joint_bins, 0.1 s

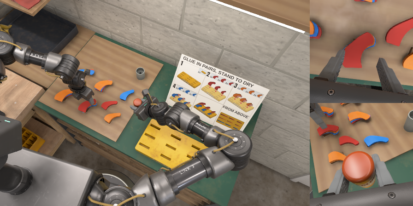R joints 96 53 -115 124 -20 -9 -94, 499 -147 159, 33 69 -64, 90 -43 0, 39. L joints 99 16 -112 106 -68 2 -16, 483 120 87, 1 0 -100, -27 -96 0, 59. Torso joints 775. Base. Camera 75 -356 1116, 43 12 -90, 29 -96 1

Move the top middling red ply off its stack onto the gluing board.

128 128 128 128 128 128 128 67 128 131 128 132 128 127 129 137 128 128 128 128
